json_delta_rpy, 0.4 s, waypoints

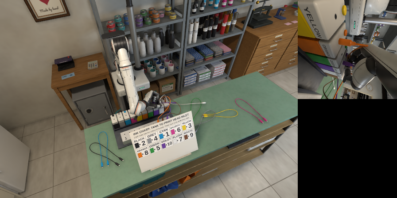R 438 178 973, 10 83 -54, -99 13 1, 0, tips 21 54 155, 26 80 158, 9 65 88, -14 61 79, -31 59 72. Base. Camera 1256 -156 1960, -66 19 -73, 35 93 -7

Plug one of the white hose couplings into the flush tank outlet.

{"arm": {"position": {"x": 1.2, "y": -4.6, "z": 7.7}, "rotation": {"roll": 0.3, "pitch": -0.3, "yaw": 0.5}, "grip": 0.10, "thumb": {"thumb_x": 3.0, "thumb_y": -14.5, "thumb_z": 0.6}, "index": {"index_x": -2.1, "index_y": 12.9, "index_z": -2.1}, "middle": {"middle_x": -0.1, "middle_y": -2.8, "middle_z": 14.3}, "ring": {"ring_x": 0.1, "ring_y": -3.2, "ring_z": 10.3}, "little": {"little_x": 1.8, "little_y": -4.2, "little_z": 10.1}}, "base": {"forward": 0.1, "left": 0.0, "turn_left": 0.0}}
